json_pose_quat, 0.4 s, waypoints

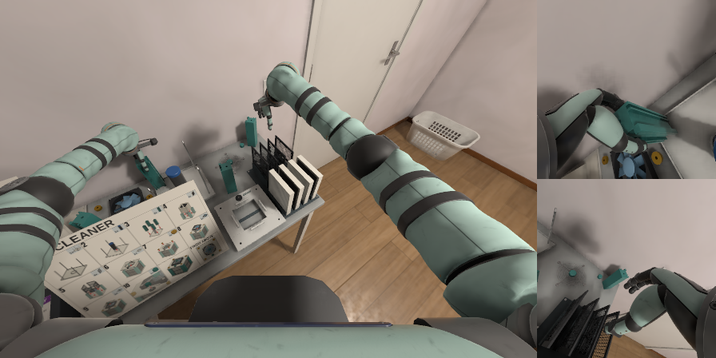R 647 12 304, 0 -1 -100, 92 40 0, 64, tips 13 1 104, 18 77 106, 4 78 105. L 579 506 143, -16 -3 -99, -73 -67 14, 56, tips 13 -5 105, 18 -74 106, 4 -74 105. Base. Head 0 52. Camera 79 2 706, 61 0 -79, 0 -100 0
{"right": {"position": [0.647, 0.012, 0.304], "rotation": [0.001, 0.549, 0.836, -0.003], "gripper": 0.064, "thumb": [0.013, 0.001, 0.104], "index": [0.018, 0.077, 0.106], "middle": [0.004, 0.078, 0.105]}, "left": {"position": [0.579, 0.506, 0.143], "rotation": [0.046, 0.911, -0.403, -0.066], "gripper": 0.056, "thumb": [0.013, -0.005, 0.105], "index": [0.018, -0.074, 0.106], "middle": [0.004, -0.074, 0.105]}, "base": [0.000, 0.000, 0.000], "head": [-0.001, 0.899]}

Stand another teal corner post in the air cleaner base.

{"right": {"thumb": [0.013, 0.001, 0.105], "index": [0.018, 0.078, 0.106]}, "left": {"position": [0.579, 0.499, 0.207], "rotation": [0.045, 0.903, -0.423, -0.067], "index": [0.018, -0.074, 0.105]}, "head": [-0.001, 0.897]}
